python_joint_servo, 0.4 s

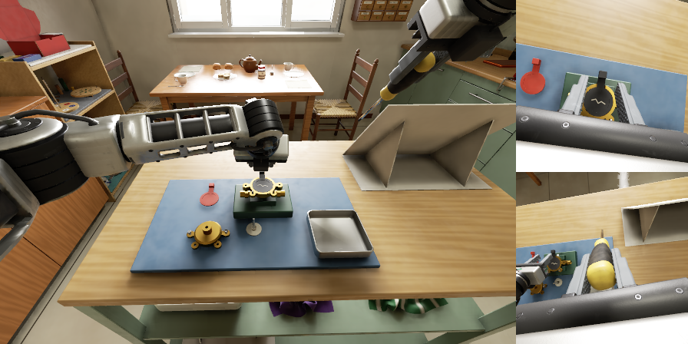R joints 112 65 -78 108 -95 91 41, 481 -302 372, 58 1 -82, 2 -100 0, 29. L joints 86 6 -91 83 -127 77 74, 549 -59 147, 57 -7 -82, -12 -99 0, 40. Torso joints 456. Base. Head -6 40. Camera 125 -8 478, 76 -8 -65, -10 -100 0
right.servo_j([1.951, 1.139, -1.356, 1.892, -1.654, 1.595, 0.722])
right.gripper.move(0.029)
left.servo_j([1.501, 0.099, -1.586, 1.443, -2.221, 1.352, 1.299])
left.gripper.move(0.040)
torso.move(0.456)
base.move(0.000, 0.000, 0.000)
head.move(-0.099, 0.704)

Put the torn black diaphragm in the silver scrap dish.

right.servo_j([1.951, 1.140, -1.355, 1.893, -1.654, 1.594, 0.721])
right.gripper.move(0.019)
left.servo_j([1.490, 0.047, -1.594, 1.334, -2.247, 1.327, 1.300])
head.move(-0.100, 0.704)
